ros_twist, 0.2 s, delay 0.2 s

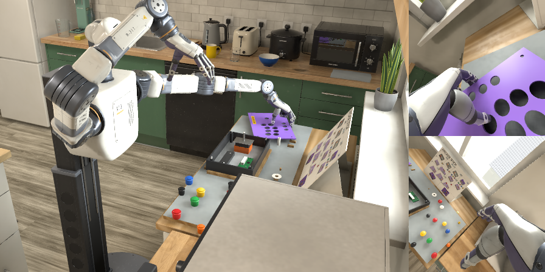R 420 -120 519, 0 0 -100, 97 26 0, 96, tips 15 -12 123, 21 106 124, 4 106 125, -13 107 122, -28 104 102. L 629 702 43, 0 0 -100, -96 -30 0, 76, tips 16 -3 125, 23 -94 126, 6 -94 125, -10 -40 63, -21 -39 57. Camera 795 -1181 897, -26 85 -45, 95 30 2

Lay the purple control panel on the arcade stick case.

right_twist: {linear: {x: 0.000, y: 0.000, z: 0.000}, angular: {x: 0.00, y: 0.00, z: 0.00}}
right_gripper: {position: 0.096}
right_thumb: {thumb_x: 0.000, thumb_y: 0.000, thumb_z: 0.000}
right_index: {index_x: 0.000, index_y: 0.000, index_z: 0.000}
right_middle: {middle_x: 0.000, middle_y: 0.000, middle_z: 0.000}
right_ring: {ring_x: 0.000, ring_y: 0.000, ring_z: 0.000}
right_little: {little_x: 0.000, little_y: 0.000, little_z: 0.000}
left_twist: {linear: {x: -0.002, y: -0.001, z: 0.083}, angular: {x: 0.00, y: 0.00, z: 0.00}}
left_gripper: {position: 0.061}
left_thumb: {thumb_x: 0.000, thumb_y: 0.000, thumb_z: 0.000}
left_index: {index_x: 0.000, index_y: 0.000, index_z: 0.000}
left_middle: {middle_x: 0.000, middle_y: 0.000, middle_z: 0.000}
left_ring: {ring_x: 0.000, ring_y: 0.000, ring_z: -0.007}
left_little: {little_x: -0.001, little_y: 0.001, little_z: -0.005}
